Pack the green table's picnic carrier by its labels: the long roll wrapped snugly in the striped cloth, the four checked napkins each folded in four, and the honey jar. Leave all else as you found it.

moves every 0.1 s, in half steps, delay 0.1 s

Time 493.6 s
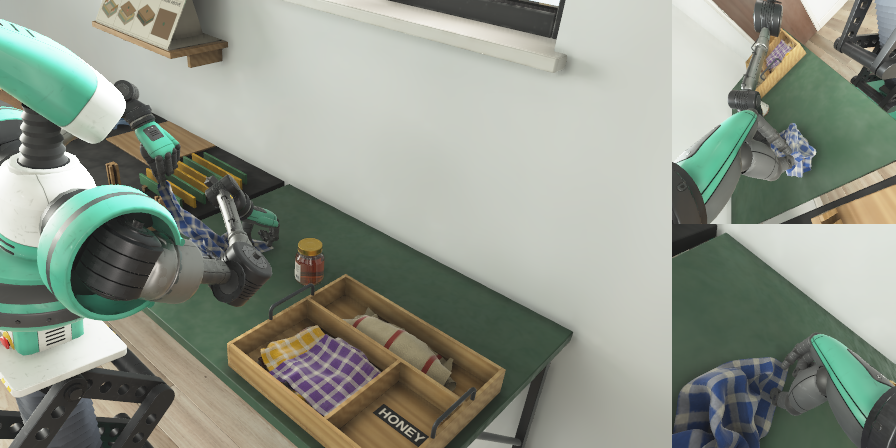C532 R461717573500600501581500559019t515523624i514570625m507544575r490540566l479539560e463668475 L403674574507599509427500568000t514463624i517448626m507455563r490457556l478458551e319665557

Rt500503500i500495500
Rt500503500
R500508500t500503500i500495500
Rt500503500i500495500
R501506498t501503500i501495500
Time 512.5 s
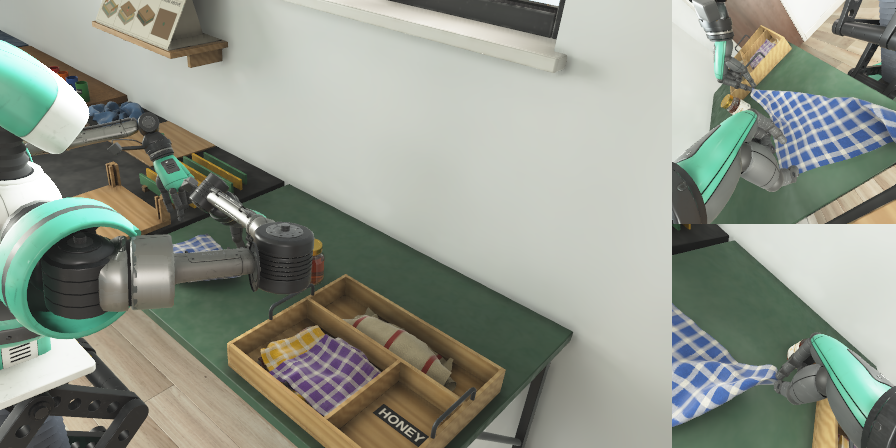C532 R459697534500600500570500572000t513536625i517550625m507545563r490543556l478541551e485636443 L410695574503600502434501575023t515479624i515427625m507457574r490460566l479461560e319653558

L511504505
L509504504
L511502502
L511502502
L511504505500502500500
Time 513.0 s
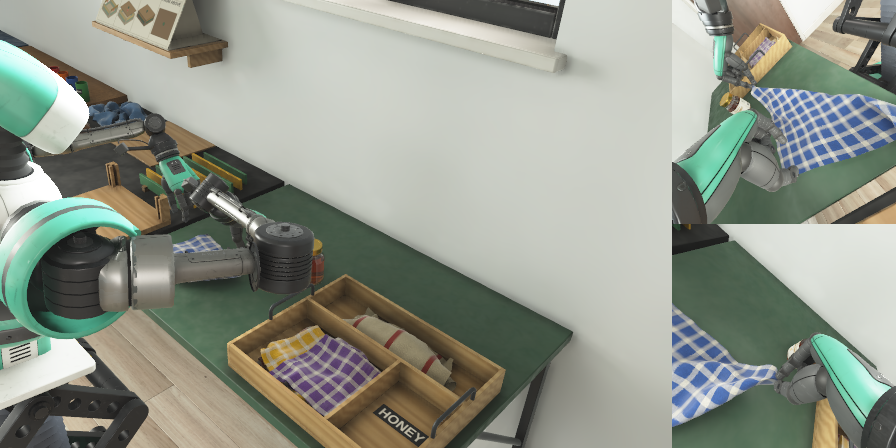C532 R459697534500600500570500572000t513536625i517550625m507545563r490543556l478541551e485636443 L412696575502600502435500576023t515479624i515427625m507457574r490460566l479461560e323654558

L511504505499502502500
L509504504
L509504504
L511502502500502500500
L511502502
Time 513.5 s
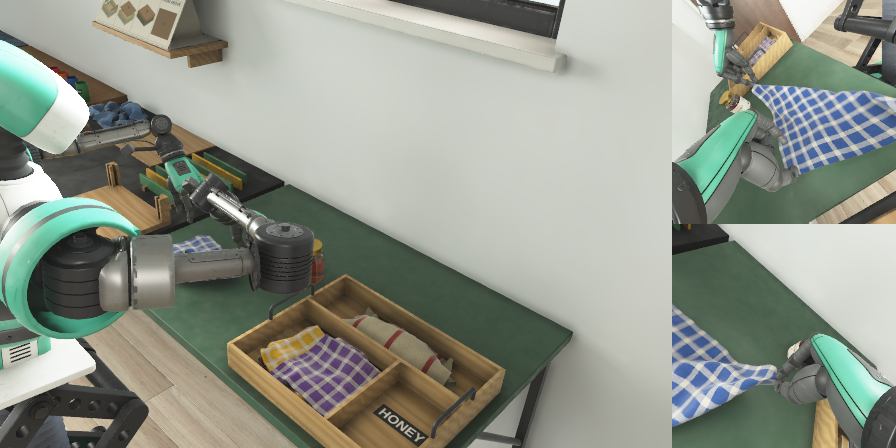C532 R459697534500600500570500572000t513536625i517550625m507545563r490543556l478541551e485636443 L415698576501600502435499576023t515479624i515427625m507457574r490460566l479461560e327655559

L509504504
L509504504499500502500
L509504504499502502500
L509504504
L509504504
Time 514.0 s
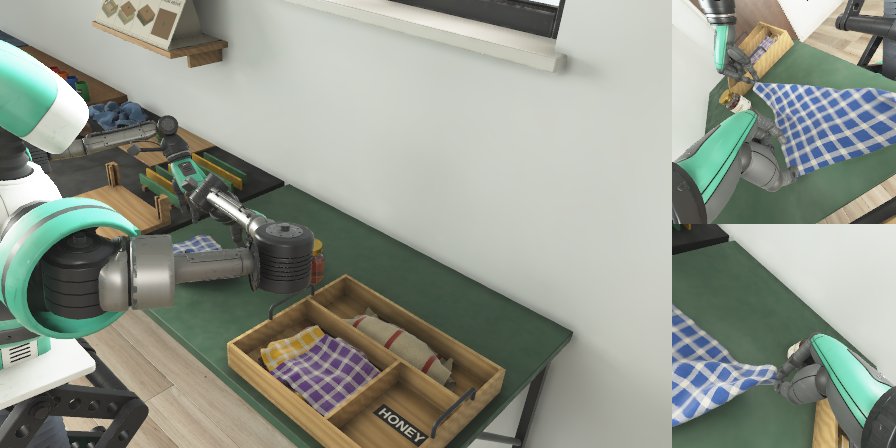C532 R459697534500600500570500572000t513536625i517550625m507545563r490543556l478541551e485636443 L418699577501600501437500577023t515479624i515427625m507457574r490460566l479461560e331656559

L509504504
L509504504500502500500
L509506504
L509506501
L508506503
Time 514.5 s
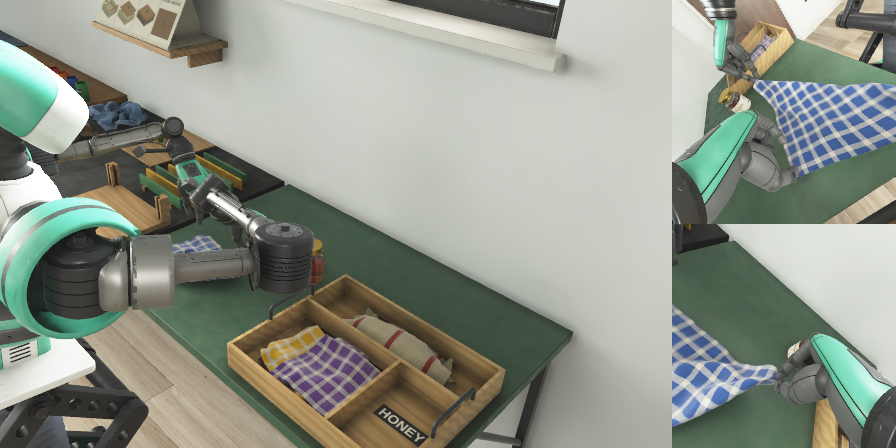C532 R459696534500600500570500572000t513536625i517550625m507545563r490543556l478541551e485636443 L420700578500600501438499578023t515479624i515427625m507457574r490460566l479461560e335657559

L509506504500502500500
L509506504
L508506503
L508506503499500502500
L508506503
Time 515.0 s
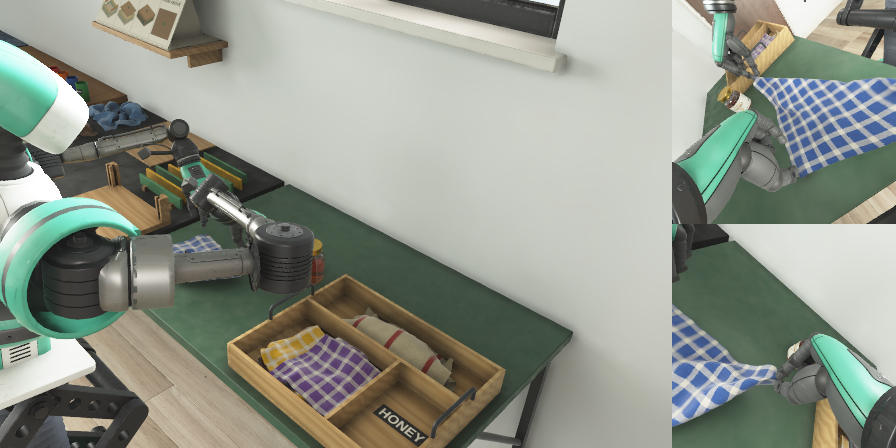C532 R459697534500600500570500572000t513536625i517550625m507545563r490543556l478541551e485636443 L423702579500600501438500579023t515479624i515427625m507457574r490460566l479461560e338657559

L508506503500502500500
L508508503
L506510502
L506510502
L503510502500502500500
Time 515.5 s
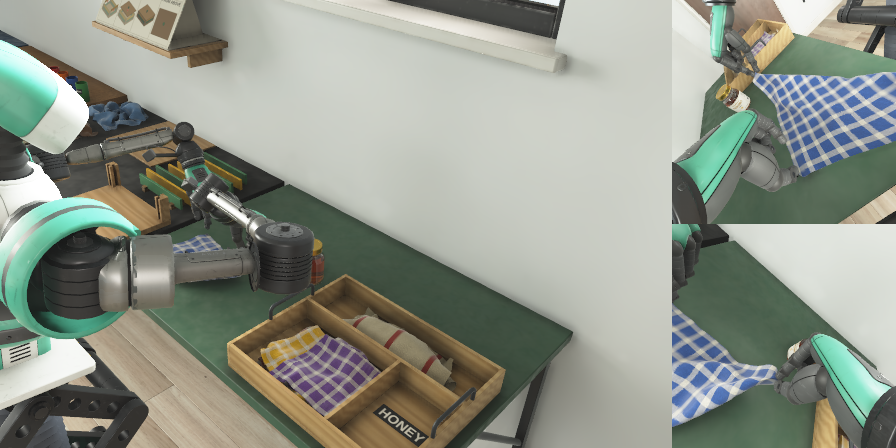C532 R459697534500600500570500572000t513536625i517550625m507545563r490543556l478541551e485636443 L425704580500600500439500579023t515479624i515427625m507457574r490460566l479461560e341658559

L503510502
L503510502
L504510501
L504508501500502500500
L506510502
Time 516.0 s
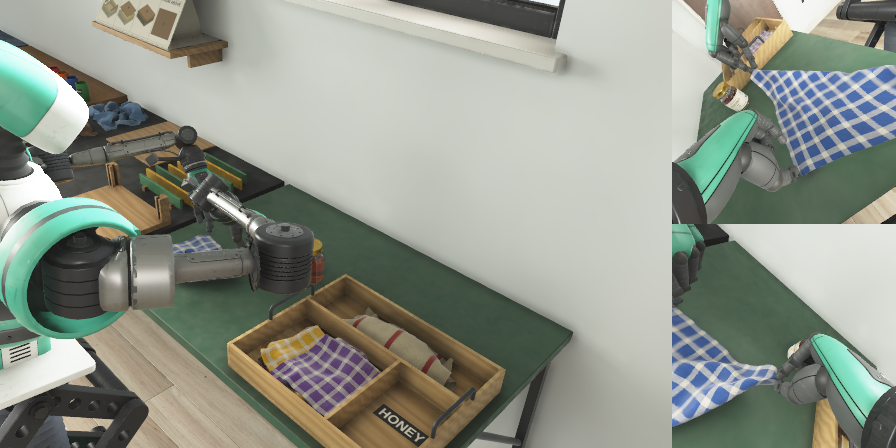C532 R459697534500600500570500572000t513536625i517550625m507545563r490543556l478541551e485636443 L426707580500600500440500580023t515479624i515427625m507457574r490460566l479461560e343659558

L505510503
L503510502
L502510501
L503510499
L501510498
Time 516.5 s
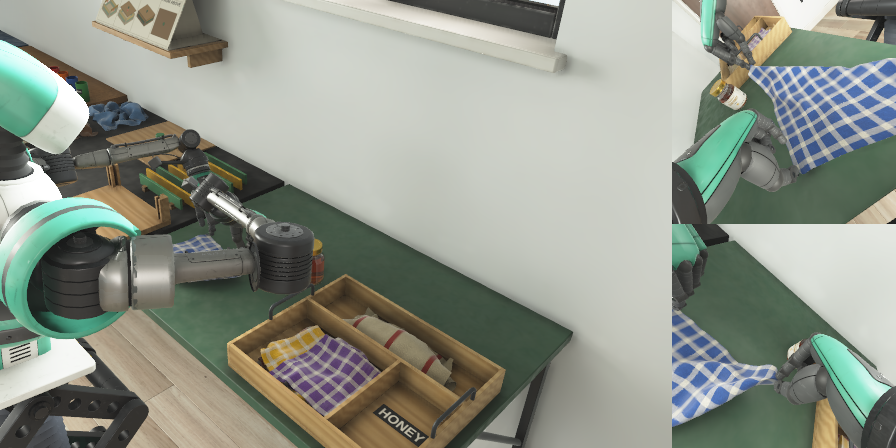C532 R459697534500600500570500572000t513536625i517550625m507545563r490543556l478541551e485636443 L427710581500600500440500580023t515479624i515427625m507457574r490460566l479461560e346659558

L500510500
L499512502
L500512500
hold
hold
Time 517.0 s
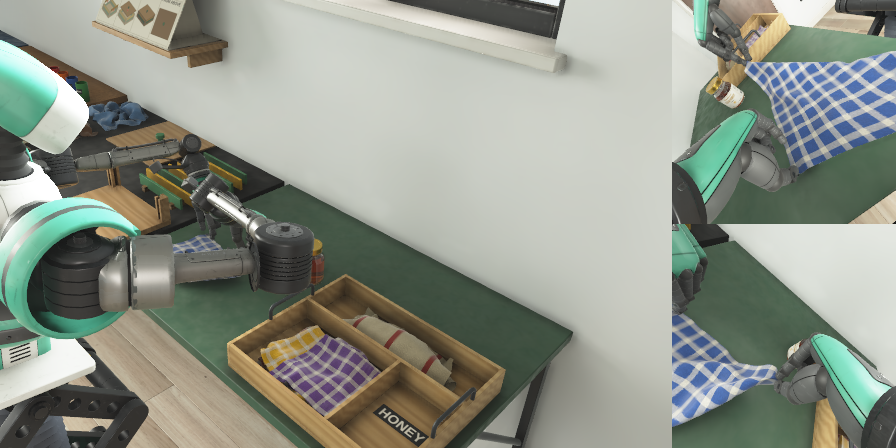C532 R459697534500600500570500572000t513536625i517550625m507545563r490543556l478541551e485636443 L427713581500600500441500580023t515479624i515427625m507457574r490460566l479461560e346660557

hold
L498500499
L501504496
L503508495
L505510493
L505508493e502498501
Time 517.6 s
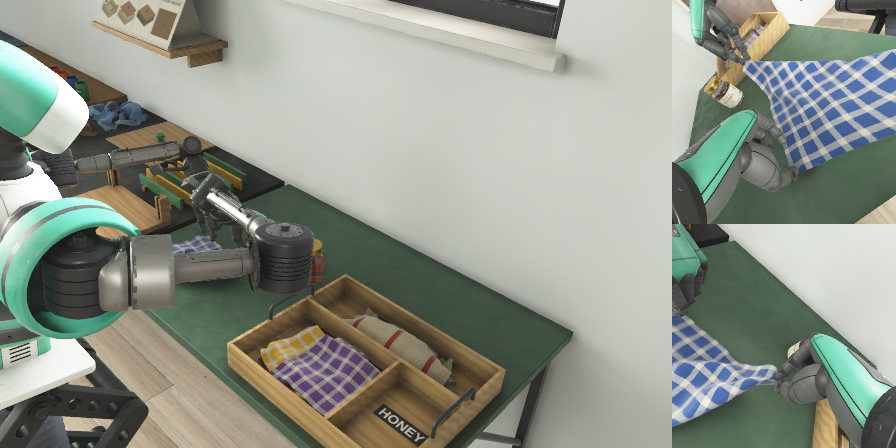C532 R459697534500600500570500572000t513536625i517550625m507545563r490543556l478541551e485636443 L427714580500600500441500580023t515479624i515427625m507457574r490460566l479461560e346661557

L505508493500502500500
L503504495
hold
hold
L500500500
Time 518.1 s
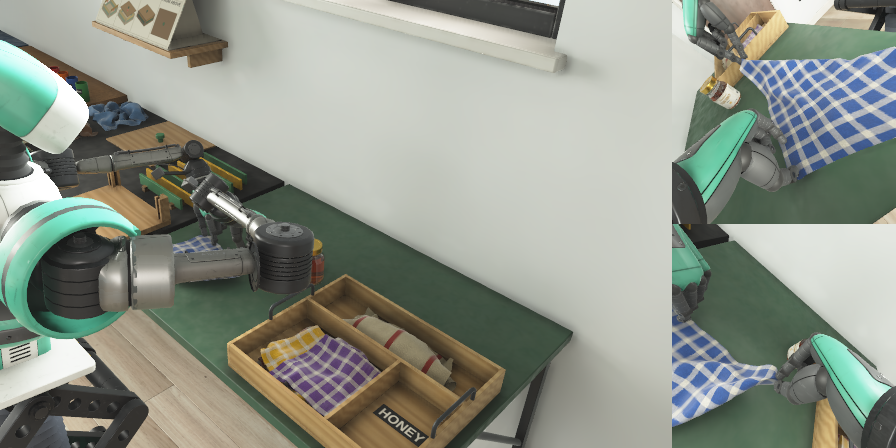C532 R459697534500600500570500572000t513536625i517550625m507545563r490543556l478541551e485636443 L428716579500600500441500581023t515479624i515427625m507457574r490460566l479461560e347661557

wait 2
L500502500
L500506500
L498506499
L498506499
hold
L500506500
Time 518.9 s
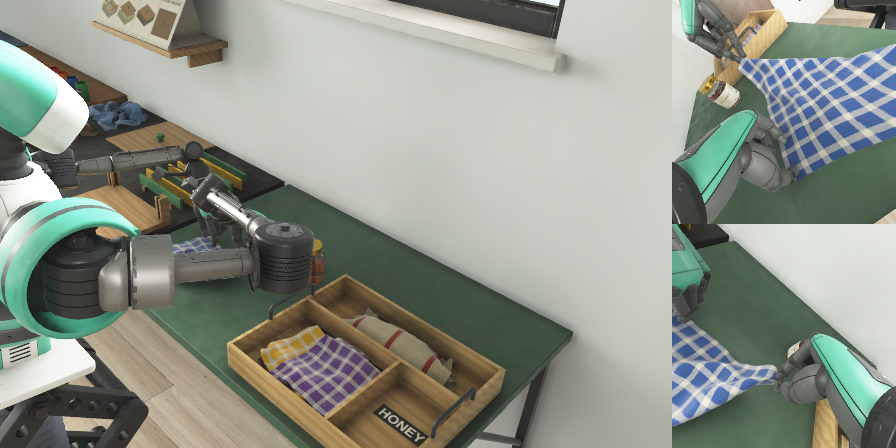C532 R459696534500600500570500572000t513536625i517550625m507545563r490543556l478541551e485636443 L428717579500600500441500581023t515479624i515427625m507457574r490460566l479461560e347661557

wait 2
Lt500498500i500502500
Lt500495500i500504500
hold
Lt500495500i500505500
L498506499t500496500i500505500
Lt500496500
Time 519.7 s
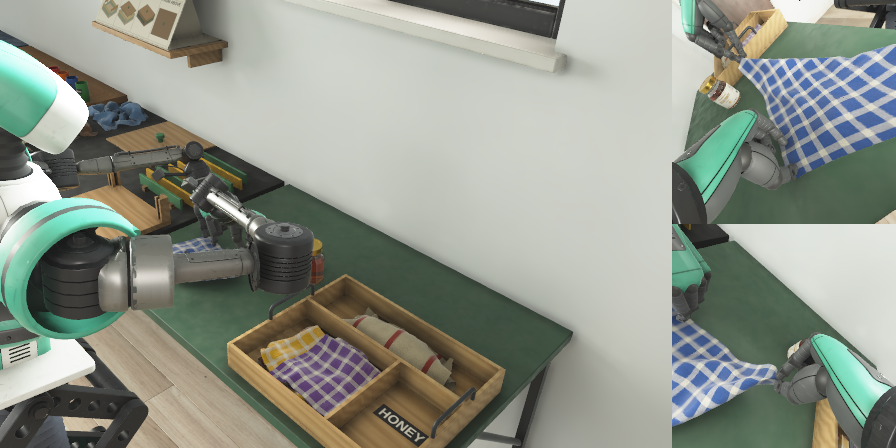C532 R458696534500600500570500572000t513536625i517550625m507545563r490543556l478541551e485636443 L429717579500600500441500581017t515476624i515430625m507457574r490460566l479461560e347661557

Lt500496500i500505500
Lt500495500i500505500
Lt500495500i500505500
L497504501500500500500t500495500i501506500
L497506501t500496500i501506500
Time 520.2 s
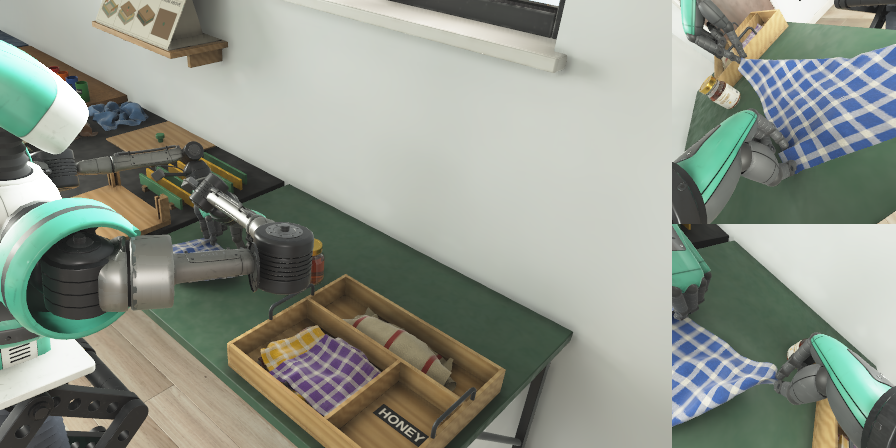C532 R459696534500600500570500572000t513536625i517550625m507545563r490543556l478541551e485636443 L429717579500600500441500581010t515471625i515435626m507457574r490460566l479461560e347661557

Lt500495500i501506500
Lt500495500i500506500
Lt500495500i501506500
L499506502t500495500i501507500
Lt500495500i501507499
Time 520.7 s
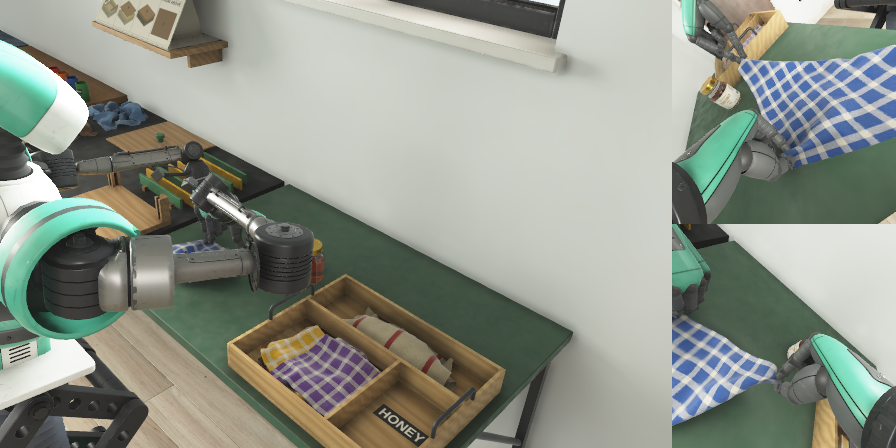C532 R459696534500600500570500572000t513536625i517550625m507545563r490543556l478541551e485636443 L429716579501600500441500581000t515463625i516443626m507457574r490460566l479461560e347661557

Lt500495500i501508499
Lt500494500i501507498
Lt500493499i500503499
Lt500494498i501508498
Lt501487495i502515495m500500498r500500497l500500498
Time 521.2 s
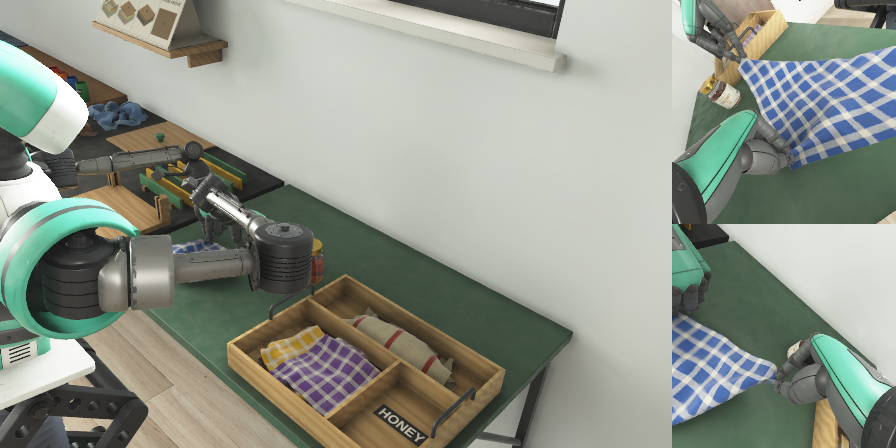C532 R458696534500600500570500572000t513536625i517550625m507545563r490543556l478541551e485636443 L429716579500600500441500581000t515460626i516445626m507457574r490460566l479461560e347661557

Lt502481492i504521491m500500497l501500497
L498504499t502480492i504522491m500500497r500500497
Lm500500497r500500497l501499497
Lm500500497r500500497
L500506500m500500497l500500498
Lm500500497r500500497l500500498
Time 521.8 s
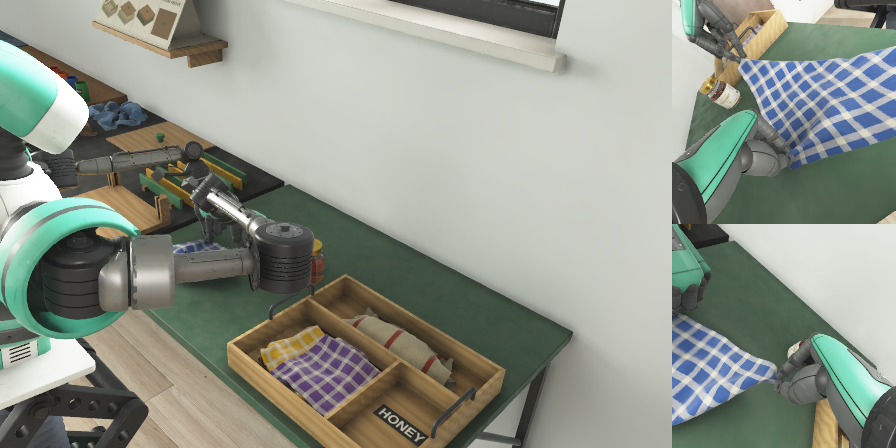C532 R459696534500600500570500572000t513536625i517550625m507545563r490543556l478541551e485636443 L429717579500600500441500581000t515460625i516446626m507457570r490460562l479460556e347661557

Lm500500497l500500498
Lm500500497r500499497l500499498
L499504497m500500497l500499498
Lr500499498l500499498
L499506497m500499498r500499498
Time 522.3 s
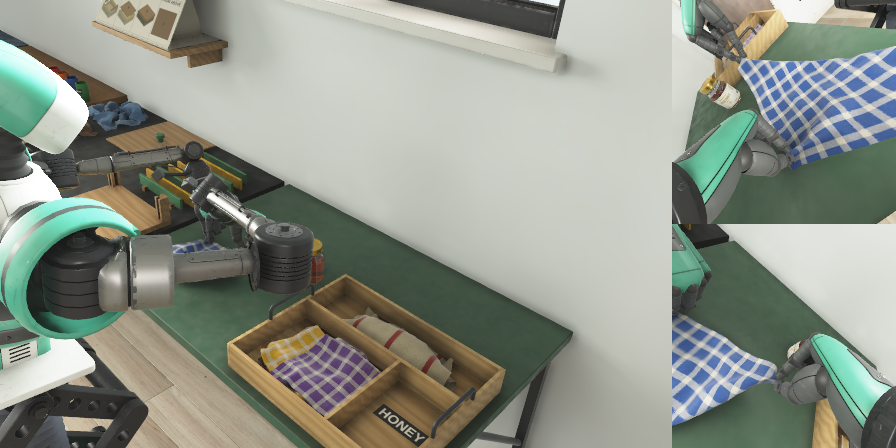C532 R458696534500600500570500572000t513536625i517550625m507545563r490543556l478541551e485636443 L429717579500600500441500581000t515460625i516446626m507457565r490459558l478459553e347661557

Ll500499499
Lr500499499
Lm500499499r499498499
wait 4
L501504498
hold
hold
L498504499
hold
hold
L500484500500498500500
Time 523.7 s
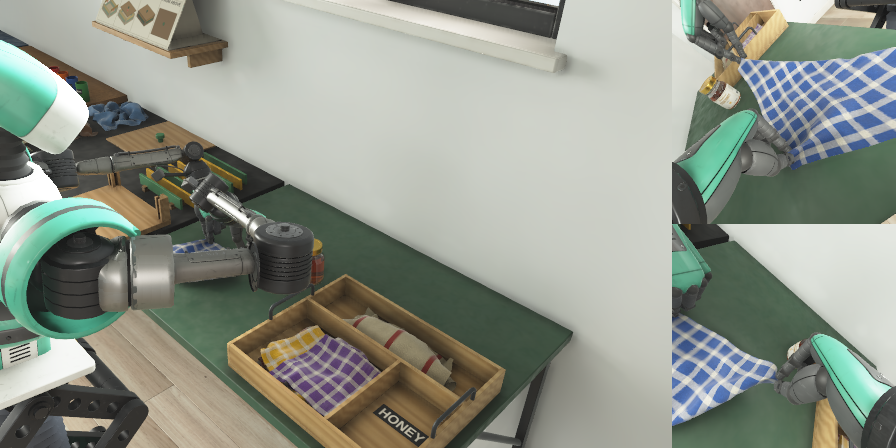C532 R459696534500600500570500572000t513536625i517550625m507545563r490543556l478541551e485636443 L429717579500600500441500581000t515460625i516446626m507455563r489457556l478458551e347661557

L498468499500496500500
L500456500500494500500
L498460499499494502500
L500474500
L500490500
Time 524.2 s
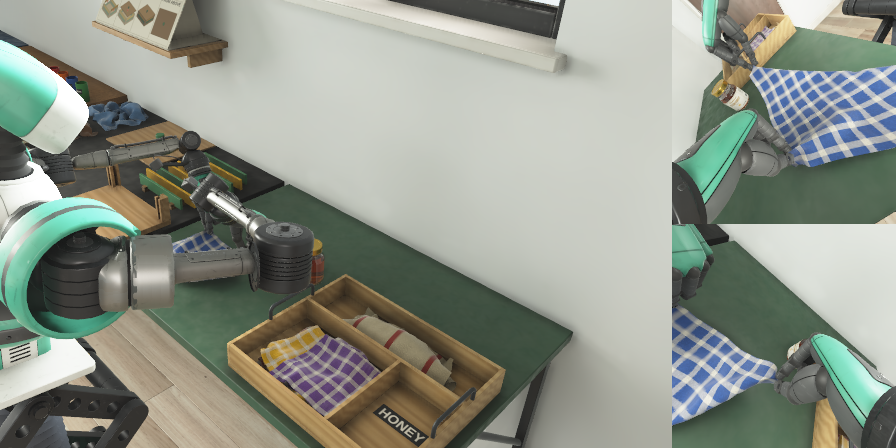C532 R459696534500600500570500572000t513536625i517550625m507545563r490543556l478541551e485636443 L429708578500600500438500578000t515460625i517446626m507455563r489457556l478458551e345659558

hold
hold
hold
R500490500 L499484502
R502480501500498500500 L496466502500498500500
R506466502 L495444504500496500500
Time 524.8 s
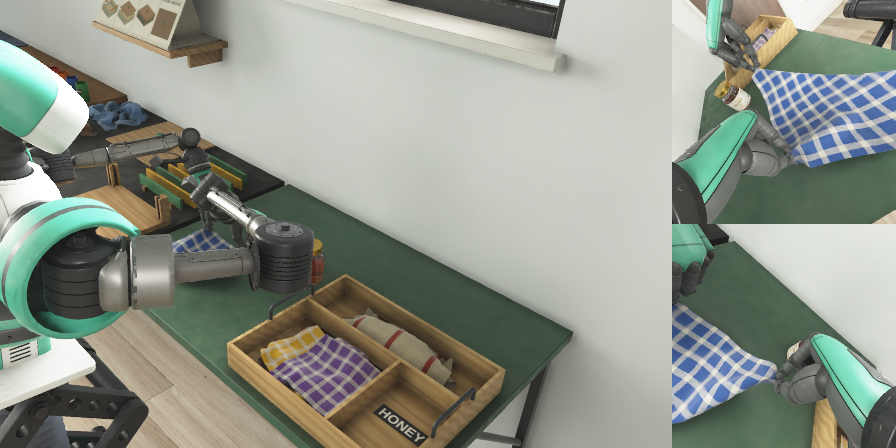C532 R459696534500600500570500572000t513536625i517550625m507545563r490543556l478541551e485636443 L429707579500600500438500578000t515460625i517446626m507455563r489457556l478458551e345659558

R507454505500496500500 L494432505500496500500
R509448508 L495424507500496500500
R512448511500496500500 L495422507500496500500
R514446512500496500500e502472501 L497424508500496500500
R516444511500496500500e501470498 L499424509500496500500e502468511
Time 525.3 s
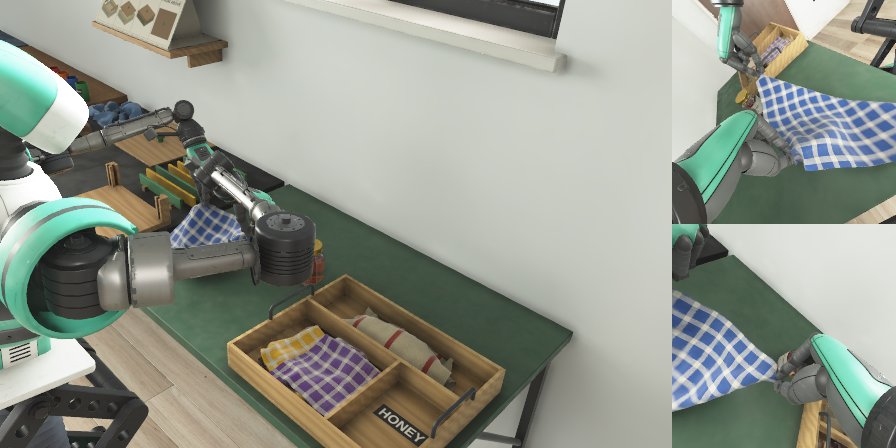C532 R461684536500600500568500574000t513536625i517550625m507545563r490543556l478541551e486632442 L427689580500600500435500576000t515460625i517446626m507455563r489457556l478458551e343654561

R519440515500496500500e500472500 L502424511500496500500
R521438519500496500500 L505424513500496500500
R523440523500496500500 L509428518498496499500
R526438525500496500500 L511428522498496499500
R530438528500496500500 L513430523500496500500
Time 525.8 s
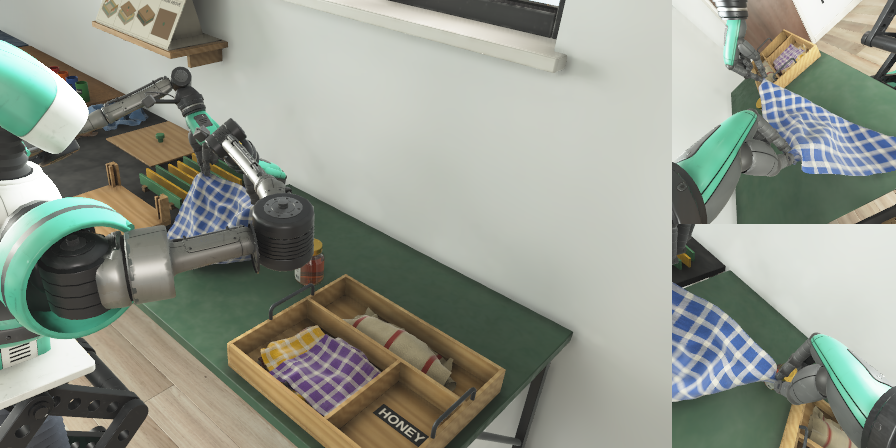C532 R467667541500600500564500576000t513536625i517550625m507545563r490543556l478541551e486625443 L428668584501600500432501573000t515460625i517446626m507455563r489457556l478458551e346645563

R530436528500496500500 L515430525502496501500
R530436528502494501500 L516432526500496500500
R531438529503494499500e490472515 L518436527500496500500
R526452525501496498500 L517452524
R521466519500498500500 L515468520
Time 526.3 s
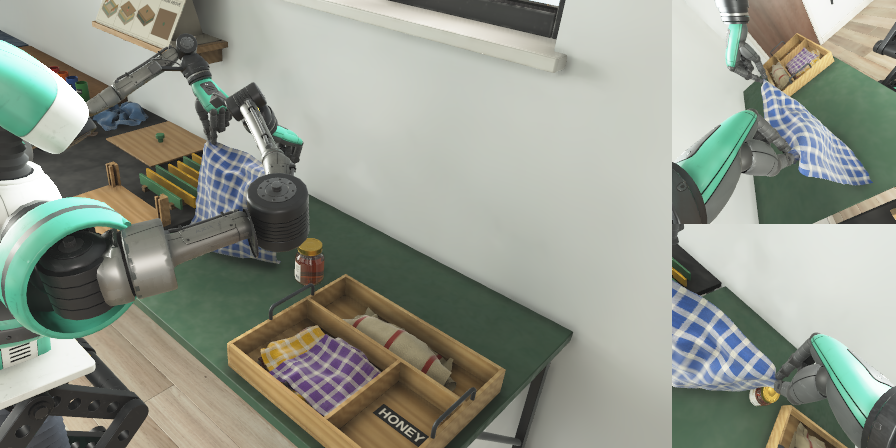C532 R475651549500600500561500579000t513536625i517550625m507545563r490543556l478541551e483618447 L433650591500600499429501571000t515460625i517446626m507455563r489457556l478458551e357634563

R510484510500498500500 L509484511
hold
hold
hold
L500500500500498500500
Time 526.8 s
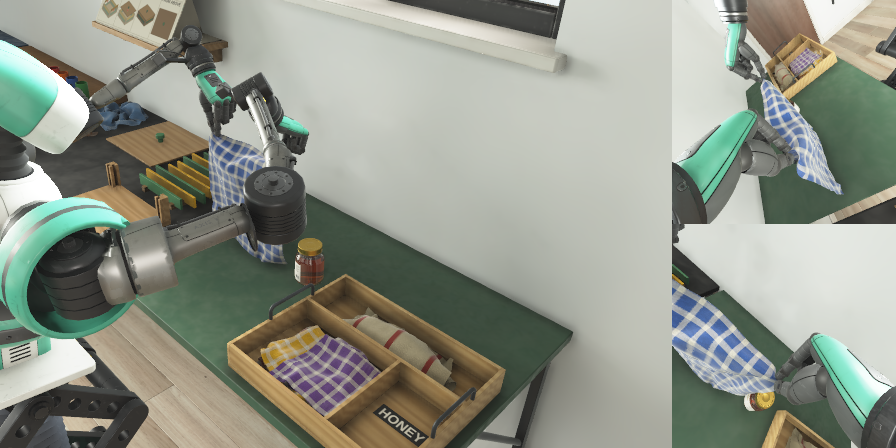C532 R477648551500600500560500580000t513536625i517550625m507545563r490543556l478541551e482616449 L434647593500600500429500571000t515460625i517446626m507455563r489457556l478458551e362629562

hold
hold
R500498500
hold
hold
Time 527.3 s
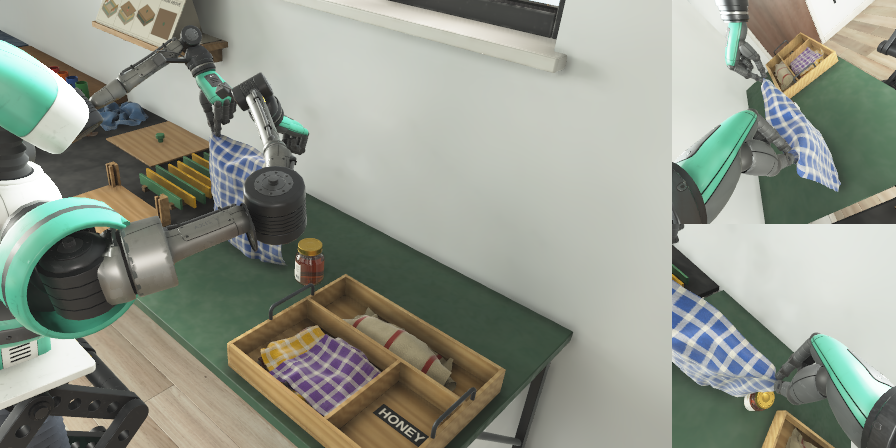C532 R477648551500600500560500580000t513536625i517550625m507545563r490543556l478541551e482616449 L434647593500600500429500570000t515460625i517446626m507455563r489457556l478458551e362629562

hold
hold
hold
hold
hold
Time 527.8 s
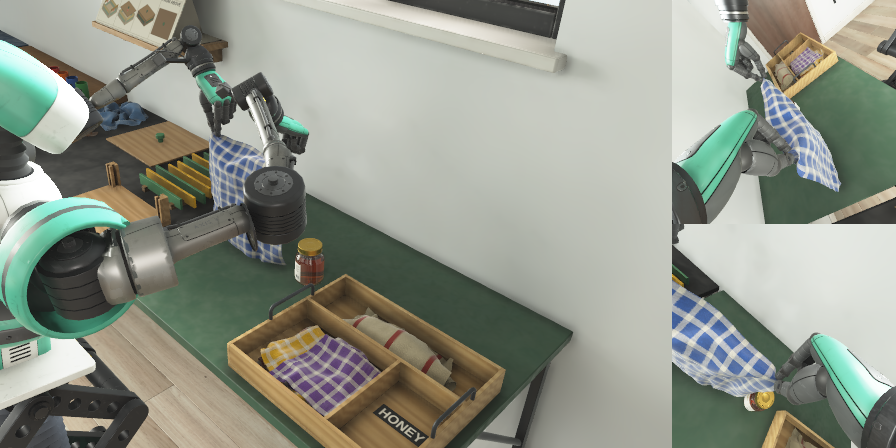C532 R477648551500600500560500580000t513536625i517550625m507545563r490543556l478541551e482616449 L434647593500600500429500570000t515460625i517446626m507455563r489457556l478458551e362629562

R491502492 L490500490
R482504480 L479504481
R469506467 L468508468
R460508460 L461510461e436532509
R457512456498498499500 L457512456501498498500
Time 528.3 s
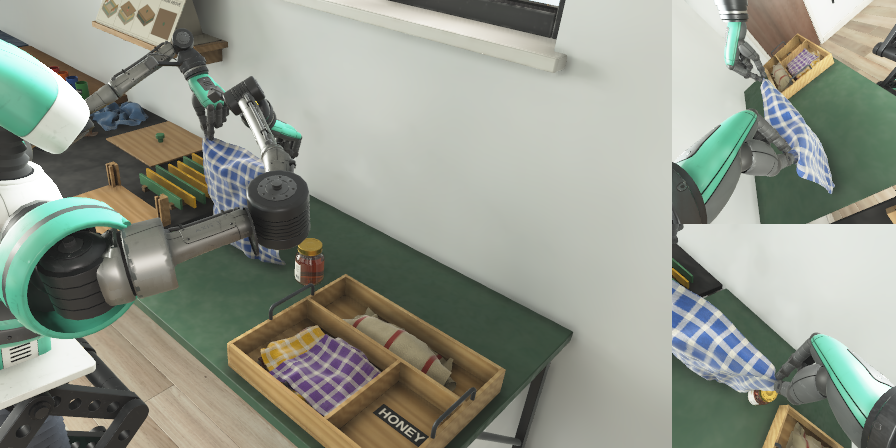C532 R472649546500600500560500580000t513536625i517550625m507545563r490543556l478541551e484617446 L430649589500600500429500570000t515460625i517446626m507455563r489457556l478458551e355634564

R457514456 L457514456502500497500
R458516459497496498500e508500481 L457514456502500497500
R458516459e506498485 L457514456501500498500
R458516459497498498500e506498485 L457516456501500498500
R458518459497498498500e506498485 L458518459501500498500
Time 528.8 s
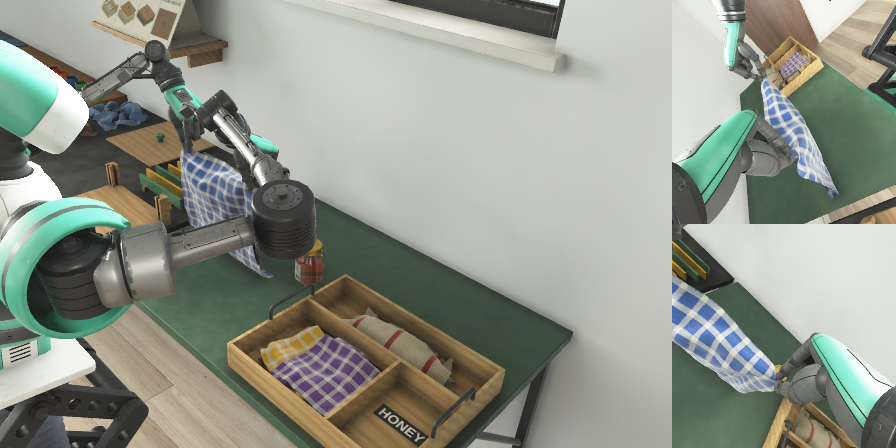C532 R461653535502600499558500581000t513536625i517550625m507545563r490543556l478541551e486618441 L418653577503600503428500570000t515460625i517446626m507455563r489457556l478458551e337641564

R459522460498498496500e503504492 L459522460501500498500
R460526463496498495500e503506495 L461524458502500497500
R462530464495498497500e501506498 L462530460503500495500
R463534465495496497500 L464534463505500496500
R465538466495496494500 L465538466505500496500
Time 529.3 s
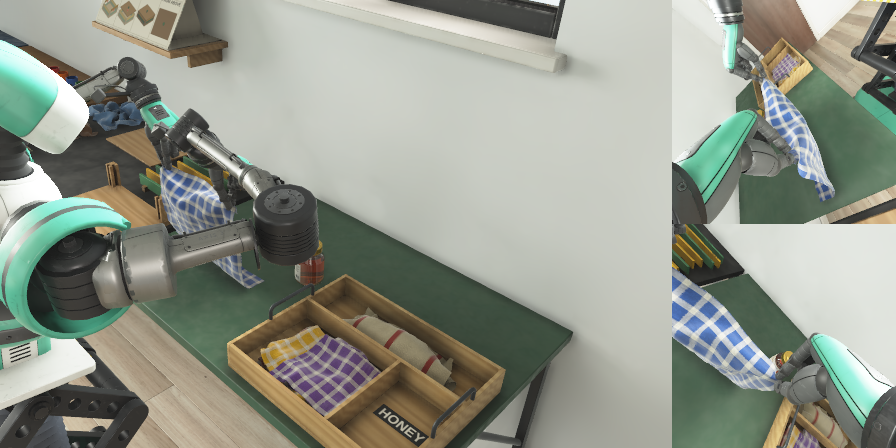C532 R451660525506600497556499583000t513536625i517550625m507545563r490543556l478541551e487618438 L408659567506600506428500570000t515460625i517446626m507455563r489457556l478458551e318643561

R467542467495498494500 L467540467503500495500
R469544471496498495500 L470542470503500495500
R472548474495498494500 L472546471505500496500
R474548475495498494500 L475548473505500496500
R476550479495498494500e496512517 L475552476503500495500
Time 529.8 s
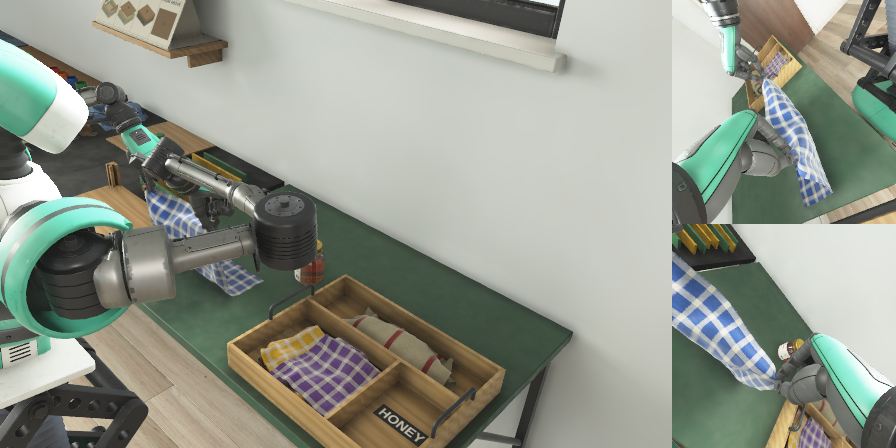C532 R443672516512599493554500584000t513536625i517550625m507545563r490543556l478541551e487622440 L400671559510599511428500569000t515460625i517446626m507455563r489457556l478458551e302637554

R479554481496500495500e492514519 L478554480505500493500
R481554485496500495500e492518519 L481552482505500493500
R486544488496500495500 L488542489505500496500
R493534493498500496500 L493534493
R497518498 L498518496501500498500
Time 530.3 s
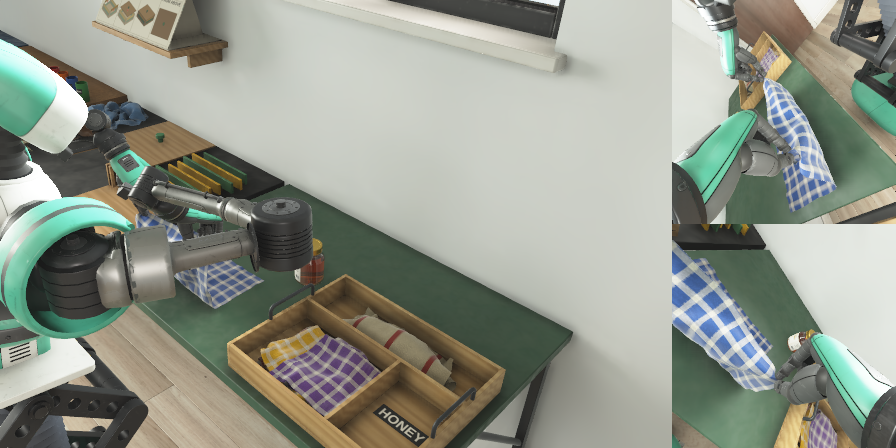C532 R438685512517598489554500584000t513536625i517550625m507545563r490543556l478541551e485626444 L395684554514598515428500570000t515460625i517446626m507455563r489457556l478458551e293627548

R500506500
hold
L500500500
hold
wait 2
R507500505 L507500507499502502500
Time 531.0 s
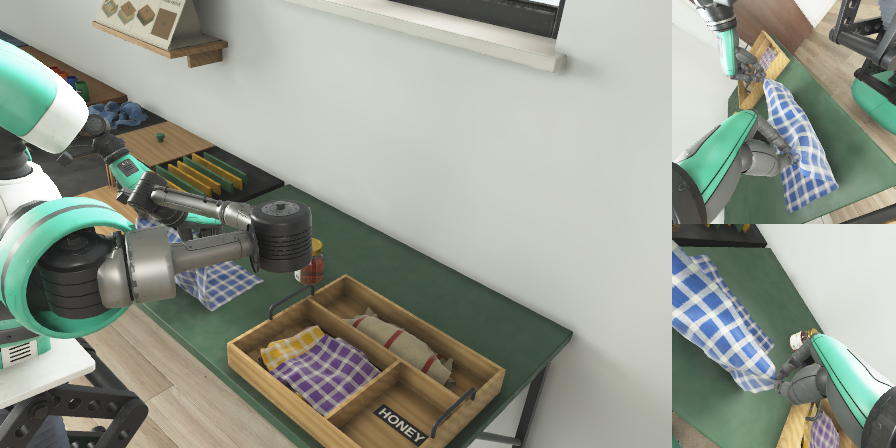C532 R438686512517598489554500584000t513536625i517550625m507545563r490543556l478541551e485628445 L395686554515598515428500570000t515460625i517446626m507455563r489457556l478458551e292626548

R515502513502502501500 L516502516498502503500
R523508523 L527506528495502504500
R528512529501504503500 L534510535497500505500
R530516530501506503500 L537514538498500506500
R531518529503506502500 L536518537499500509500
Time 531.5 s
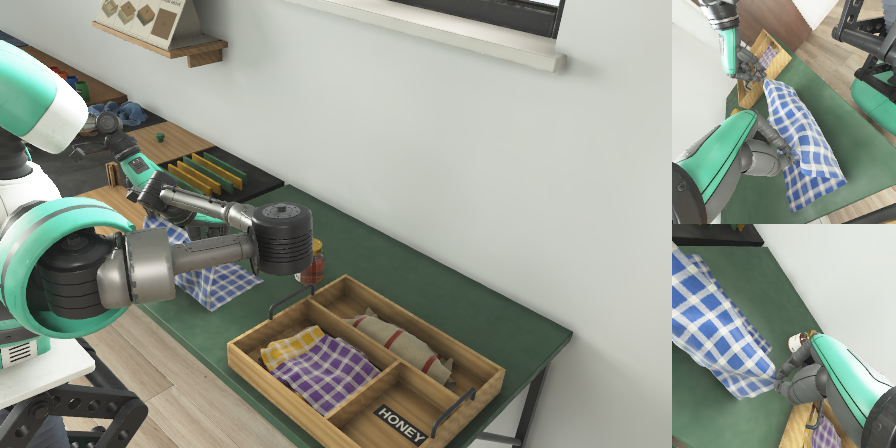C532 R442688516516598489556500583000t513536625i517550625m507545563r490543556l478541551e485629444 L400687559512598512429500570000t515460625i517446626m507455563r489457556l478458551e299638552

R530522528502506501500e499504504 L535520534500500510500
R530526528500506500500 L536522532502500511500e558536518
R528528529501506498500 L535526531502500511500
R528528529503506499500 L532526532503500509500
R526534525500506500500 L531532529504500512500
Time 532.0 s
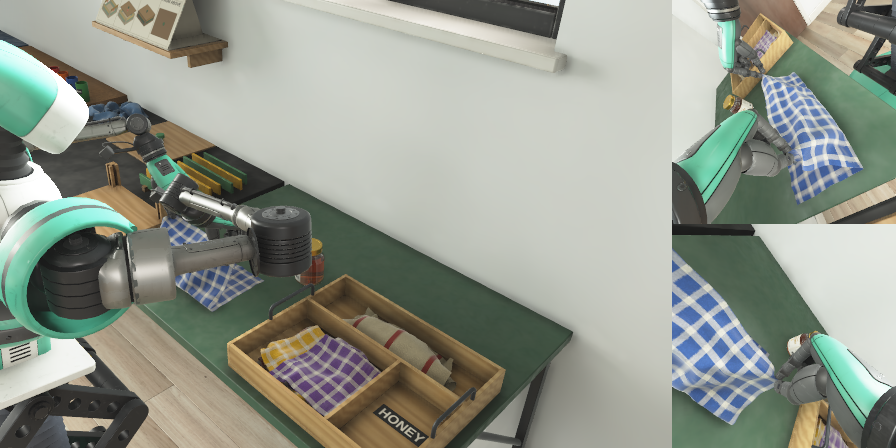C532 R450694524514598489560500580000t513536625i517550625m507545563r490543556l478541551e485631446 L410693569503599512429494571000t515460625i517446626m507455563r489457556l478458551e314650557

R525534524500506500500 L531532529504500512500
R525536524500506500500 L530534528505498511500
R523536523502506501500 L527536528505498511500
R519536522503506499500 L526538525505500511500
R518538520501506498500 L526540523505500511500
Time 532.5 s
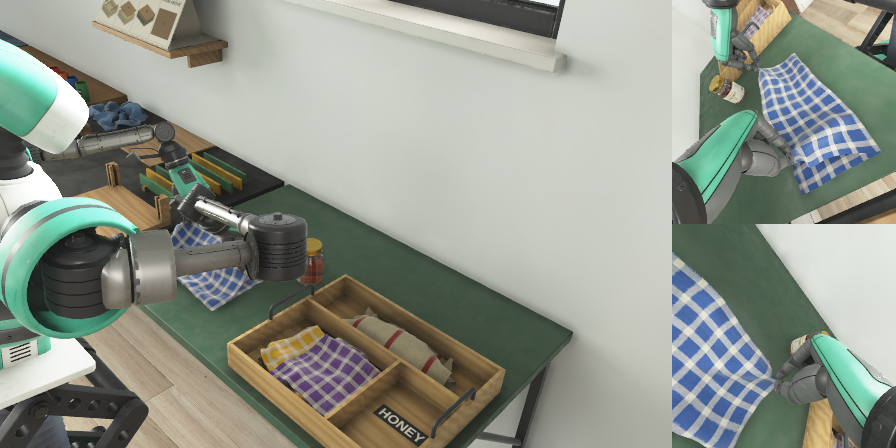C532 R457704531513598488565500576000t513536625i517550625m507545563r490543556l478541551e483636449 L417702576492599515430484570000t515460625i517446626m507455563r489457556l478458551e329656559

R519540518500506500500 L522544520506498512500
R516540516500506500500e490516515 L519542518505498511500
R512532511501506498500e491510513 L514536512503498509500
R505522506501506498500 L509526508504500508500
R502510501 L505512503
